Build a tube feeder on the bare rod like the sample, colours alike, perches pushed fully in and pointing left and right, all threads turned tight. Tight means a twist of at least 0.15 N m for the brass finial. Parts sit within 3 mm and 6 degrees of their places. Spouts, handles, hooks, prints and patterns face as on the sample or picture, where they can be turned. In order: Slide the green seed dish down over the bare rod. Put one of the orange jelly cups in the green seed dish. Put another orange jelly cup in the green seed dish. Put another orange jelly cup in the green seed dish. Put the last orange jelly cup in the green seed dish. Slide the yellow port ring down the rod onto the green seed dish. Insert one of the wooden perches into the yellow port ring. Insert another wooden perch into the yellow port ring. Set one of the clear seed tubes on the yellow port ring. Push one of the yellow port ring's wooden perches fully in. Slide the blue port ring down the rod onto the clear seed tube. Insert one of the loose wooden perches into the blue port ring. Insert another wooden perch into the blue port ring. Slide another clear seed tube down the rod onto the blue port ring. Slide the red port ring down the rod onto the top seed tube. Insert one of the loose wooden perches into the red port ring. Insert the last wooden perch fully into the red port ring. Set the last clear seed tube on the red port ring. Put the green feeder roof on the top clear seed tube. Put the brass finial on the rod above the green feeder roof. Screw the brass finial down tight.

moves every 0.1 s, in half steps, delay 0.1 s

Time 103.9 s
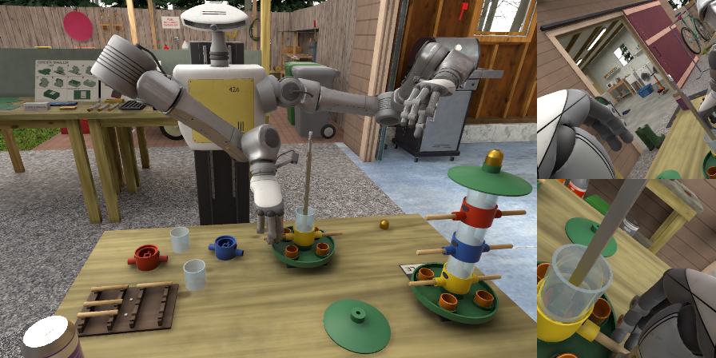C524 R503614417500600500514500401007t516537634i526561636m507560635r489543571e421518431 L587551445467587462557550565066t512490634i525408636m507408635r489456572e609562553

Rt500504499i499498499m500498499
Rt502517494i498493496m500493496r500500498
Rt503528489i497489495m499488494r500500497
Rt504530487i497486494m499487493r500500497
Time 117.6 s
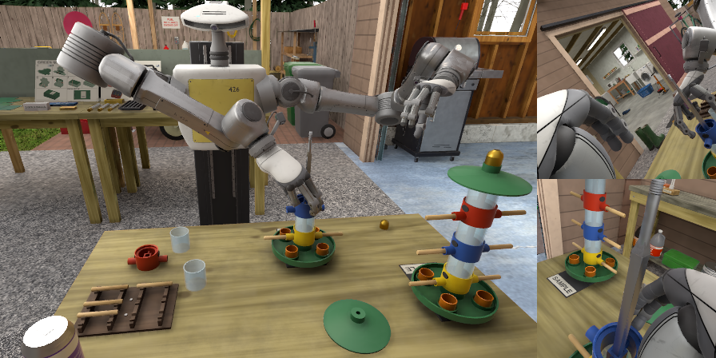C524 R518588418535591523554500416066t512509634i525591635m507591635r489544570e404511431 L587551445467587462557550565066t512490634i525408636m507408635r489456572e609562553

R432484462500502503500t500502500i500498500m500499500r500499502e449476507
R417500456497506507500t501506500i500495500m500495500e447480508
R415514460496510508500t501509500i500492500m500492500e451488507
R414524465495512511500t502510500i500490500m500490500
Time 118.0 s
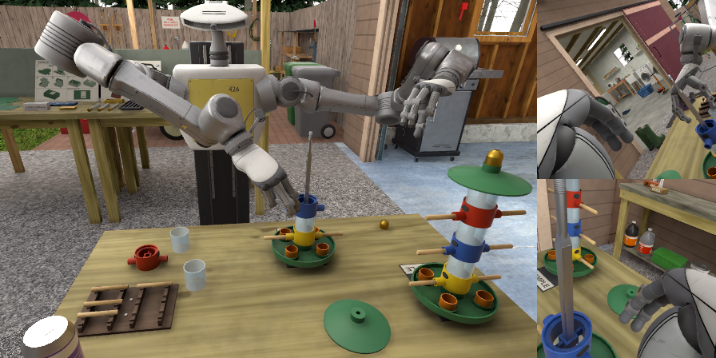C524 R501590408532593519550501413052t513516634i525585635m507585635r489543572e391507433 L587551445467587462557550565066t512490634i525408636m507408635r489456572e609563553

R413528466495514513500t502510500i500489500m500489500
R410532466494514516500t502510500i500489500m500489500
R410532466494516516500t501509500i500490500m500490500e467498506
R413530466494516516500t501508500i500495500m500495500e470498506
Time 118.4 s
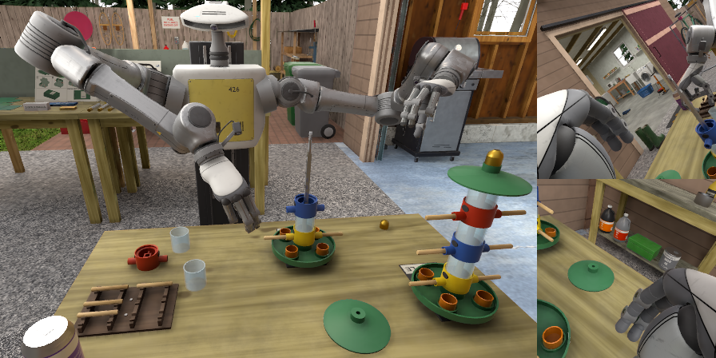C524 R483596402524596513540502409029t515527634i526573636m507573635r489543572e381508434 L587551445467587462557550565066t512490634i525408636m507408635r489456572e609562553

R413530466493514515500t500502500i500497500m500497500e470502506
R413532466495514513500t500503500
R413530466496516515500t500503499i500496499m500496499r500500499
R411532465494516516500t500499500i500499500m500499500r500501500
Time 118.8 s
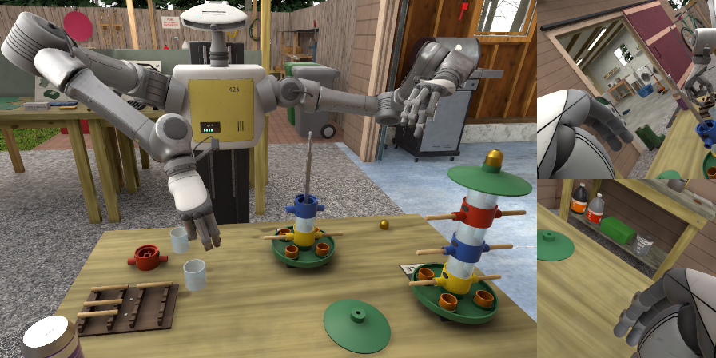C524 R464603394515599507529503404021t515532634i526569635m507569635r489543571e373509436 L587551445467587462557550565066t512490634i525408636m507408635r489456572e609563553

R413532466493514515500t500501500i500499500m500499500e473510504
R411532465493514515500t500508498i499496499m499496498r500500498e476508505
R415528467493516515500t500501500i500501500m500501500r500499500e482510503
R430524474496512512500e484512502
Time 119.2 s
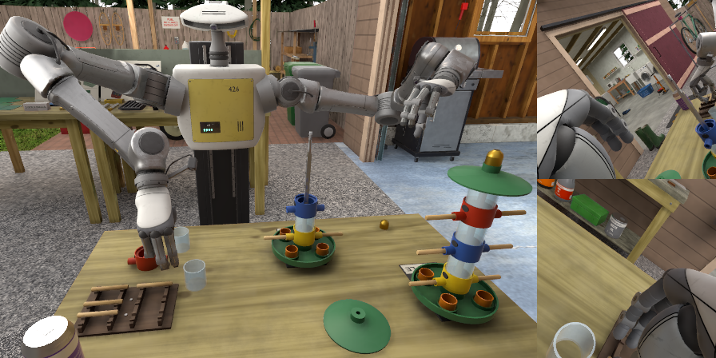C524 R445610386504600501518501402014t516536633i525566635m507566634r489543570e367511437 L587551445467587462557550565066t512490634i525408636m507408635r489456572e609563553

R450518481497508510500r500500501e484518499
R473508490e489518498
R490500497498502501500
hold
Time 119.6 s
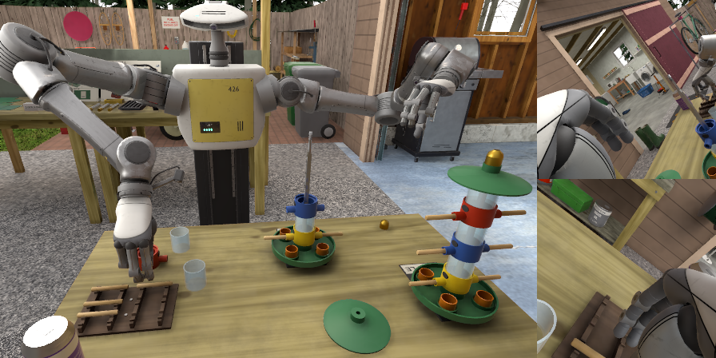C524 R438613383500600500514500401020t516532634i526569635m507569635r489543571e364514437 L587551445467587463557550565066t512490634i525408636m507408635r489456572e609563553

hold
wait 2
R500500503
hold
hold
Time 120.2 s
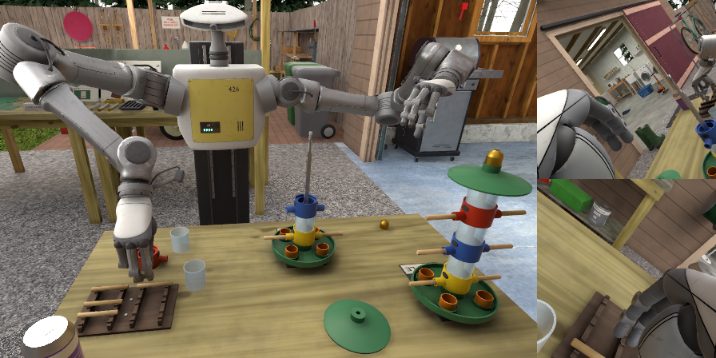C524 R438613383500600500514500401020t516532634i526569635m507569635r489543571e364514437 L587551445467587463557550565066t512490634i525408636m507408635r489456572e609563553

hold
R503518500
R508538501
R506540501
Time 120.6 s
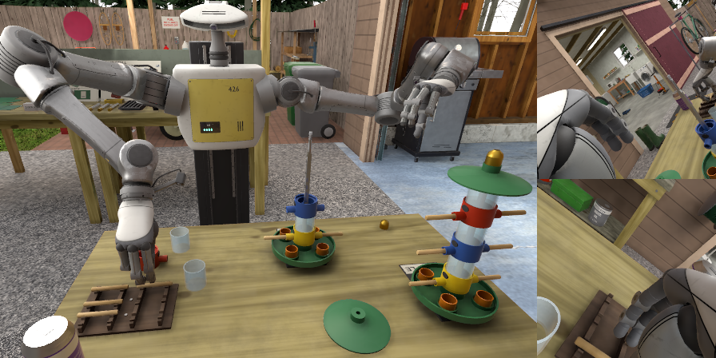C524 R439617383500600500515500401020t516532634i526569635m507569635r489543571e365517436 L587551445467587462557550565066t512490634i525408636m507408635r489456572e609562553

R500532500i500499500m500498500
R500520503t501504500i500495500m500495500
R498510504
Ri500495500m500495500
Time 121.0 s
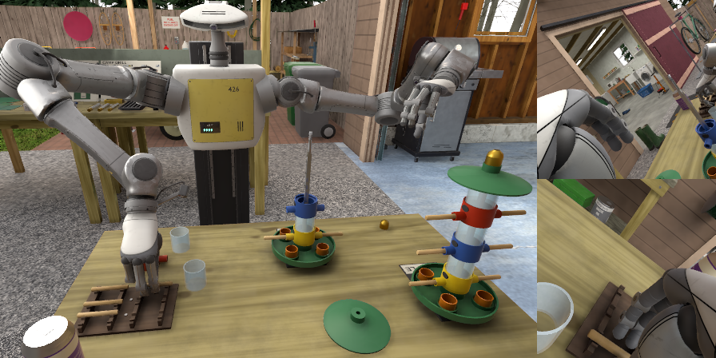C524 R440622383500600500514500401013t516536634i526565635m507565635r489543571e366521434 L587551445467587462557550565066t512490634i525408636m507408635r489456572e609562553

Rt500503500i500495500m500495500
Ri500495500m500495500
Rt500503501i500495500m500495500
Rt500499500i500495500m500495500
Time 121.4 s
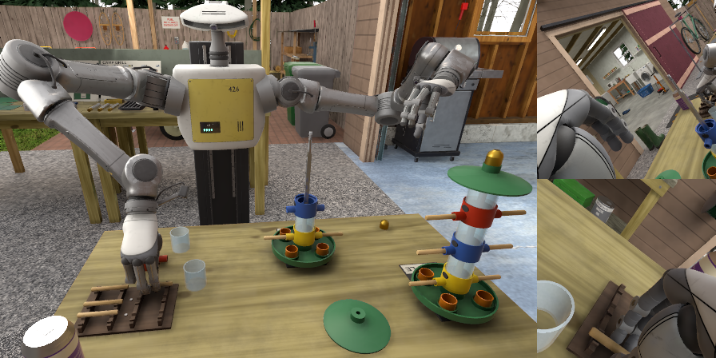C524 R439622383500600500514500401007t516537634i526560636m507560636r489543571e365521434 L587551445467587463557550565066t512490634i525408636m507408635r489456572e609563553

Rt500503499i499498499m500498499
R498496501t501512496i499496498m499496497r500501498
R498482501t502520493i498493496m499493495r500500497e508482501
R503462505t502520493i498492497m499492496r500500497
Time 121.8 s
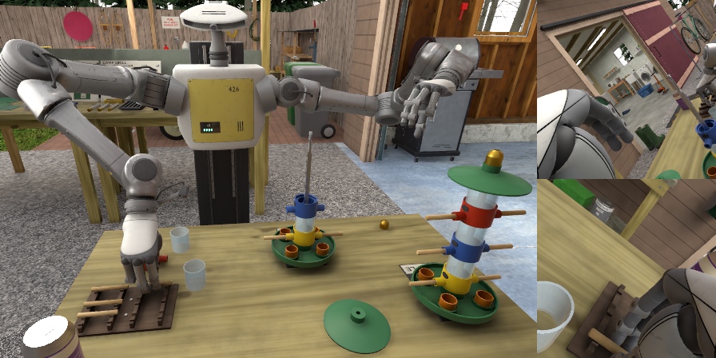C524 R439621383500600500514500401004t517538634i526559635m507559635r489544569e366520434 L587551445467587463557550565066t512490634i525408636m507408635r489456572e609562553

R523444518t502519493i498491496m499491496r500500497
R542434532t502518494r500500497
R557430538t501518493i498490496r500500497e542448504
R560432541t501518494r500500497e548446505
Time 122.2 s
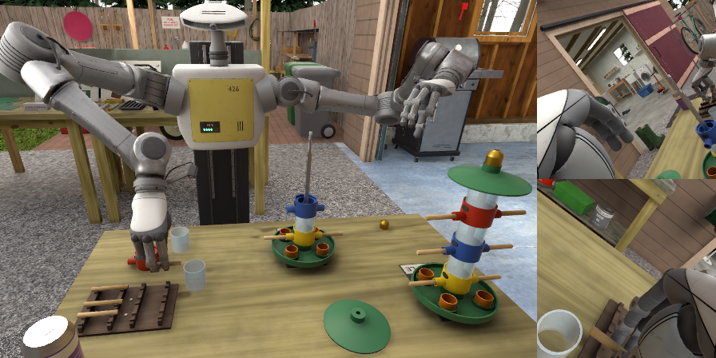C524 R448608388500600500514500401003t517539634i525559635m506558635r489544566e370510436 L587551445467587463557550565066t512490634i525408636m507408635r489456572e609562553

R563436544t501518494r500501497e551450506
R564440545t501518494r500501497
R568448548t501518493
R569458549t501518493r500501498
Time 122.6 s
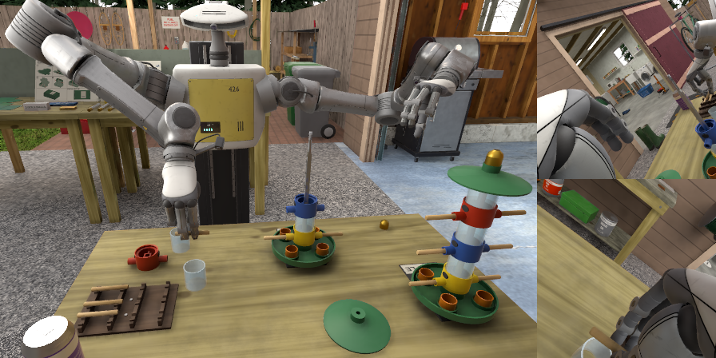C524 R463595398500600500514500401003t517539634i525559635m506558635r489545562e381500437 L587551445467587463557550565066t512490634i525408636m507408635r489456572e609562553

R574472553t501518493e574474501
R578484555t501518493r500501499e584480502
R581492556t501518494r500501499e586490500
R579498552t501518494e587498502
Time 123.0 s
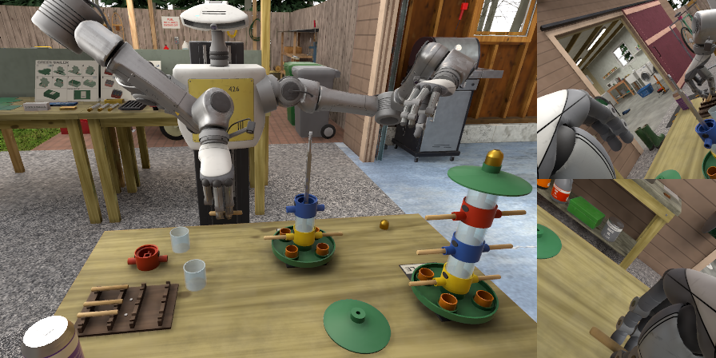C524 R480591409500600500514500401003t517539634i525559635m506558635r489546560e398495438 L587551445467587463557550565066t512490634i525408636m507408635r489456572e609562553

R576506542t500518494e583506500
R570512529t500518493e579514501
R559514517t500518493
R547514511t500518493
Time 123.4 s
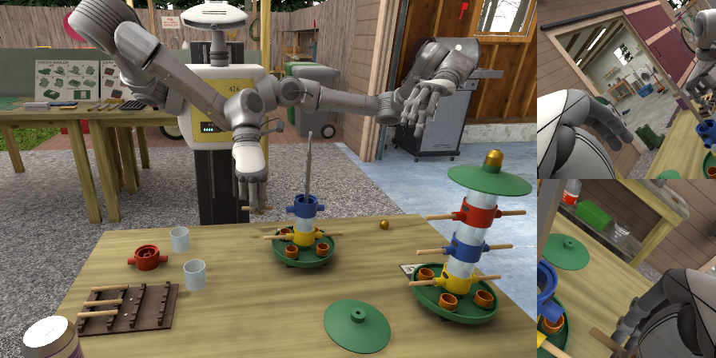C524 R496593416499600500514500401003t517539634i525559635m506558635r489546560e414497438 L587552445467587463557550565066t512490634i525408636m507408635r489456572e609562553

R526508506t500518494
Rt500518494
Rt500518494
Rt500518493
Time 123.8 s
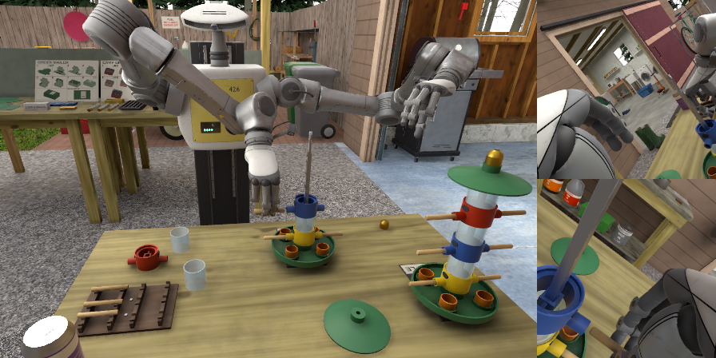C524 R499595416500600500514500401003t517539634i525559635m506558635r489546560e417499438 L587551445467587462557550565066t512490634i525408636m507408635r489456572e609562553

Rt500518493
Rt500518493
R498498501501500502500t499518493
R501498502499496506500t499518494
R507498503499496506500t499518494
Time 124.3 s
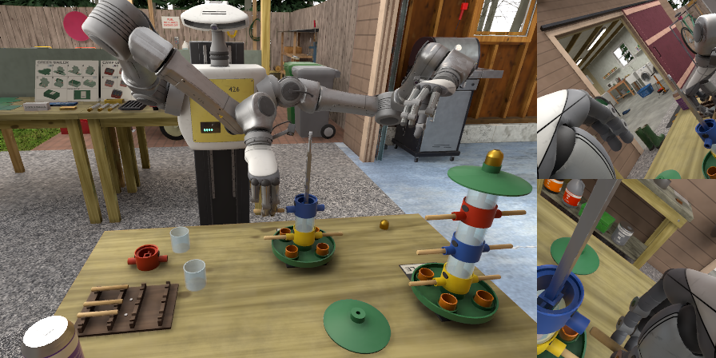C524 R500595416499600500515501401003t517539634i525559635m506558635r489546560e418498438 L587551445467587463557550565066t512490634i525408636m507408635r489456572e609562553

R512498504500498503500t499518494
R515498504t499518493
R515498504t499518493
R512498504t499518493
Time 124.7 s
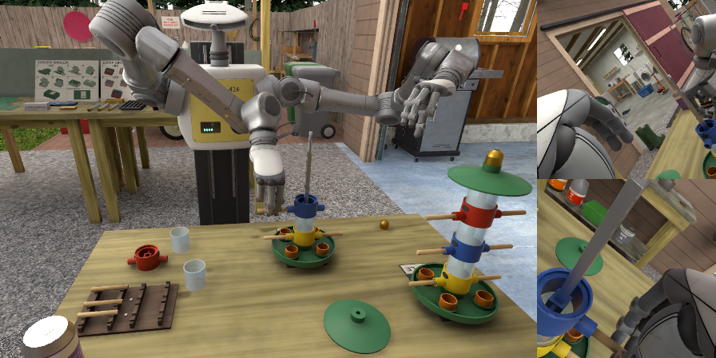C524 R502595417496600500516501401003t517539634i525559635m506558635r489546560e422499439 L587551445467587463557550565066t512490634i525408636m507408635r489456572e609562553

Rt499518493
R502498503t499519493i499491497
Rt499519493
Rt499519493
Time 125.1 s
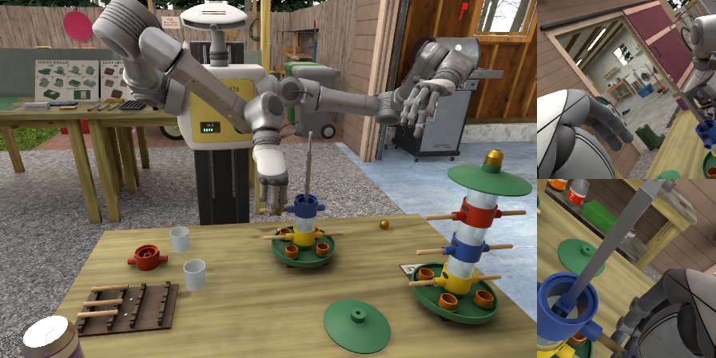C524 R503595417496600500516500401003t517539634i526559635m506558635r489546560e422499439 L587551445467587463557550565066t512490634i525408636m507408635r489456572e609562553

Rt499520492i497491496m500491495
R507498503t500528488i496487495m499487493
R512498504t500529487i497486494
R516498506t500529487m499486492
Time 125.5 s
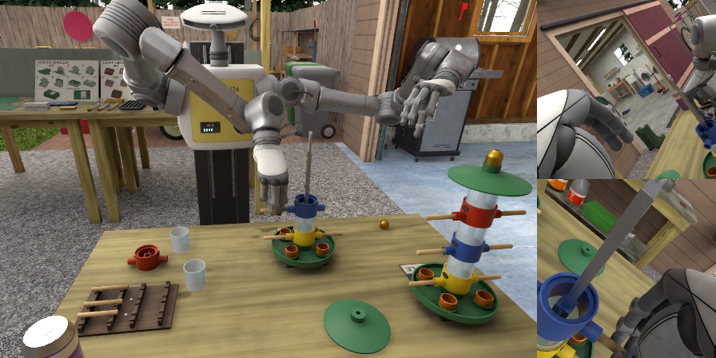C524 R504595417496600500516500401003t517539634i525558635m505558635r489546560e423499439 L587551445467587462557550565066t512490634i525408636m507408635r489456572e609562553

R516498506t500529487i497486494e522500507
R512498504t500529487m501486492
R508498504t500530487
Rt500530487
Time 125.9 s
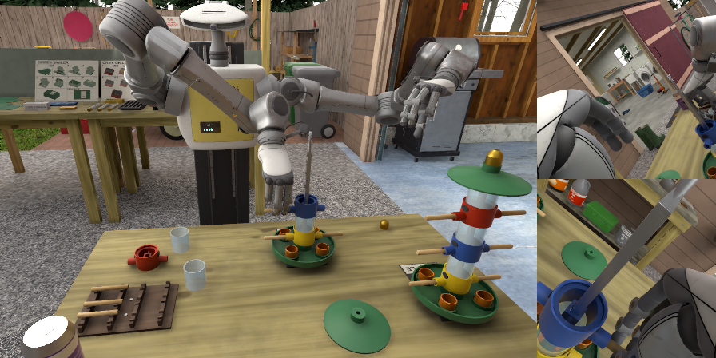C524 R506595417496600500516501401003t517539634i525558635m505558635r489546560e426499440 L587551445467587463557550565066t512490634i525408636m507408635r489456572e609562553

Rt500530487
Rt499530487m500486493
R502496503t499530487
R497498502499498498500t499530487
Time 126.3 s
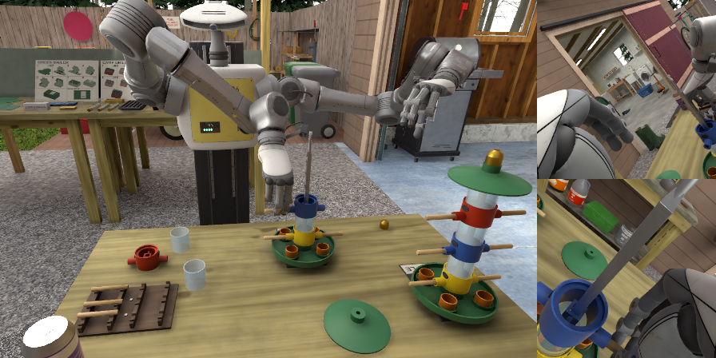C524 R506595417496600500516501401003t517539634i525558635m504558635r489546560e425499440 L587551445467587463557550565066t512490634i525408636m507408635r489456572e609562553

R496498501t499530487m501486492
R498498501500500500500t499526489i498488495
R498498501t499511496i499495498m502494497
R496498501t500501500i499500500m503501500
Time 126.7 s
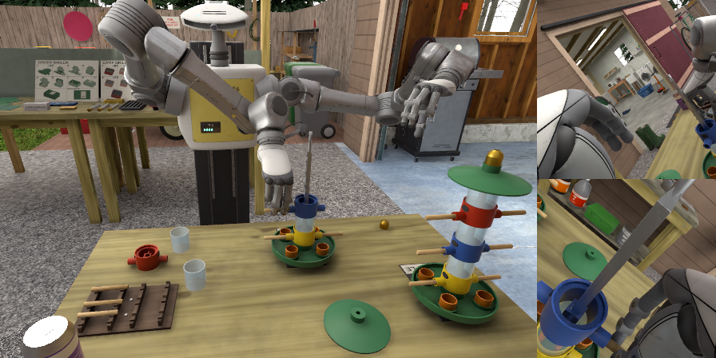C524 R506595417496600500517500402003t517538634i526558635m501557635r489546560e425499440 L587551445467587462557550565066t512490634i525408636m507408635r489456572e609562553

Rt500500499i499501500
Rt500500499i500501500m500501500
Rt500500499i500501500m500501500
Rt500499500i500502500m500502500
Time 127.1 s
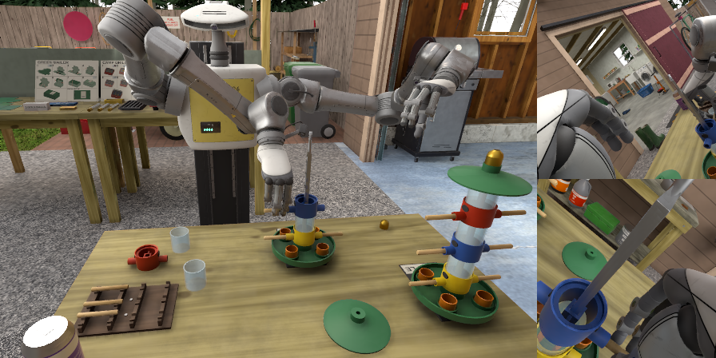C524 R506595417496600500517500401007t516536633i525561636m504560635r489546560e425499439 L587551445467587462557550565066t512490634i525408636m507408635r489456572e609562553

Rt499495501i500507500m500508500r500499502
Rt499493501i500508500m501509500r500499506
Rt499496500m502507500r500499506
R493486500t500499500m502503500r500499506
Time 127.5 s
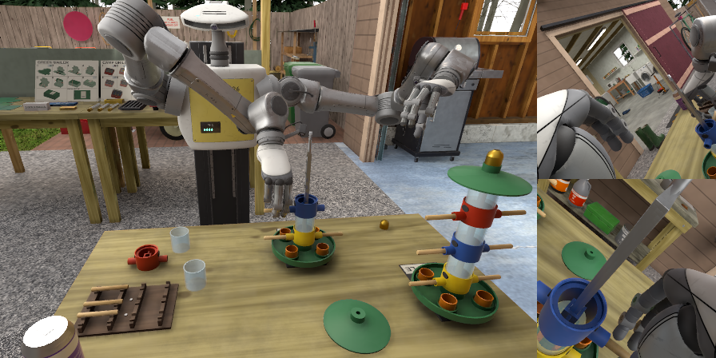C524 R506594417496600500517500401021t515531634i525568636m505569635r489545566e425499439 L587551445467587463557550565066t512490634i525408636m507408635r489456572e609562553

R486468500t500501500m502501500r500499505
R459460494t500501500r500499504
R428464487r500499503e431472500
R408484477e417486493
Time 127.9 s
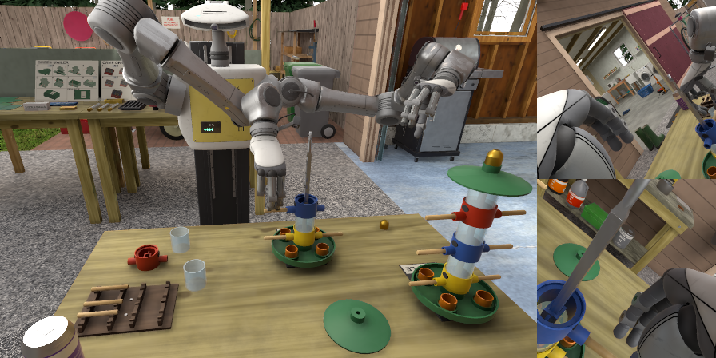C524 R497588416497600499517500401021t515532634i525569636m507569635r489544571e415494440 L587551445467586462557550565066t512490634i525408636m507408635r489456572e609562553

R403510466e416506486
R405526459e417520483
R406530456502502499500e416526486
R404532458e417526490
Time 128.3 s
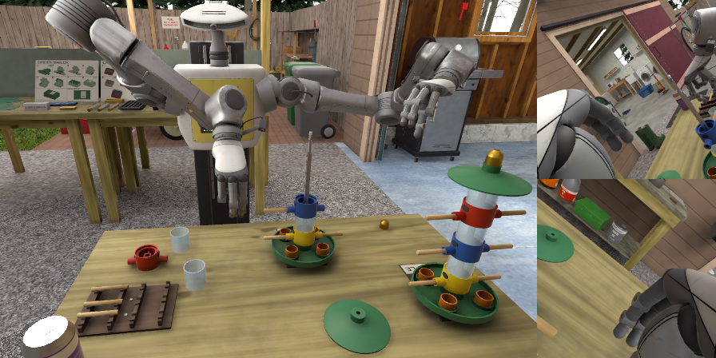C524 R477592407497600500517500401021t515532634i525569636m507569635r489543571e395496437 L587551445467587462557550565066t512490634i525408636m507408635r489456572e609563553

R404530458e418528494
R404532458499502498500e417530497
R404532458e418532502
R404530458e421532507
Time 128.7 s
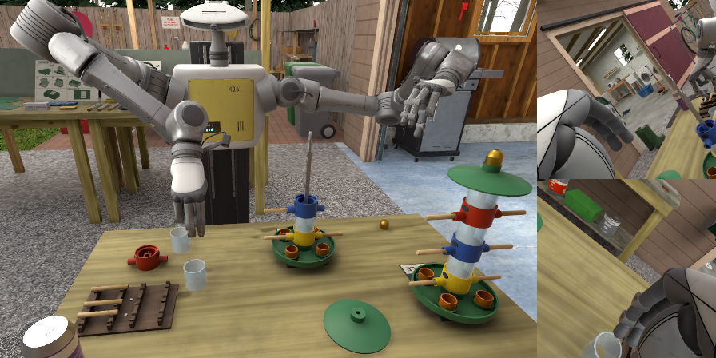C524 R456599398498600500516500401021t515532634i525569636m507569635r489543571e376502437 L587551445467587462557550565066t512490634i525408636m507408635r489456572e609562553

R404530458e425530511
R406532456500502497500e429530514
R406532456e433530516
R405530459e427544517
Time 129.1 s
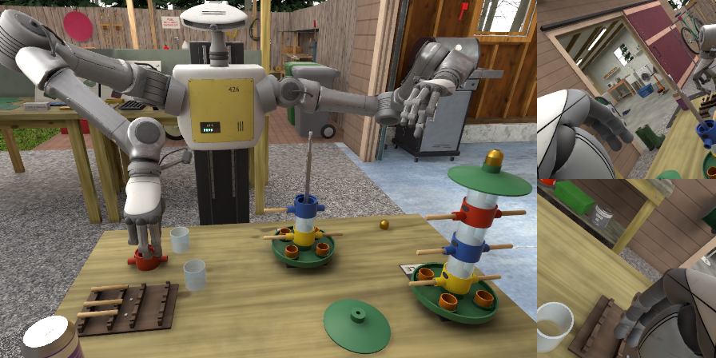C524 R433607387499600500515500401021t515532634i525569636m507569635r489543571e360509441 L587551445467587462557550565066t512490634i525408636m507408635r489456572e609563553

R405530459e426548520
R419526464499502498500e447536518
R439520472e468520513
R465510485e489506505
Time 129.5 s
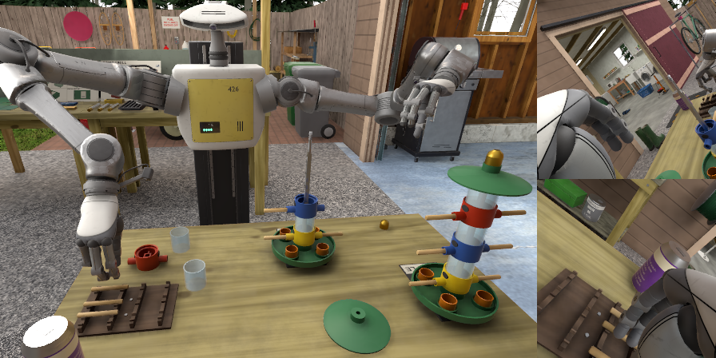C524 R418612381500600500514500401021t515532634i525569636m507569635r489543571e348516445 L587551445467587462557550565066t512490634i525408636m507408635r489456572e609563553

R485502496e498502501
Re502502499
hold
hold
R504514502
